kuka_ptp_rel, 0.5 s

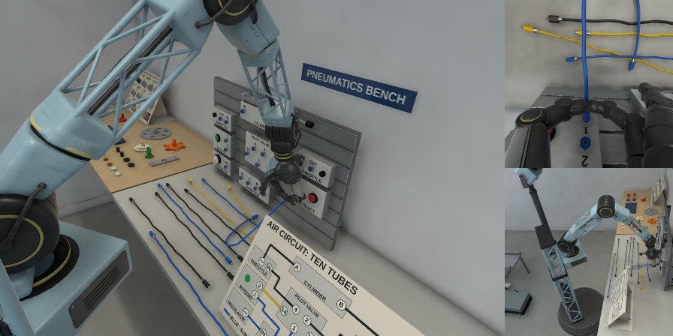R joints 41 42 17 105 -30 25 -59, 686 -337 162, 18 -12 -98, 55 84 0, 0, tips 0 -15 159, 30 95 177, 0 6 162, -30 95 176. Torso joints 602. Base. Camera -202 -471 769, 84 25 -49, 31 -95 5

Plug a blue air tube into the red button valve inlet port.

PTP_REL {A1 -0.34, A2 -1.28, A3 -0.51, A4 2.42, A5 -0.25, A6 -1.35, A7 0.79}
GRIP(11.4)
SET_thumb({thumb_x 0.0, thumb_y -22.3, thumb_z 11.8})
SET_index({index_x 0.0, index_y 24.6, index_z -14.6})
SET_middle({middle_x 0.0, middle_y 39.8, middle_z 20.3})
SET_ring({ring_x 0.0, ring_y 24.0, ring_z -14.8})
SET_base({forward 0.4, left 0.0, turn_left -0.01})
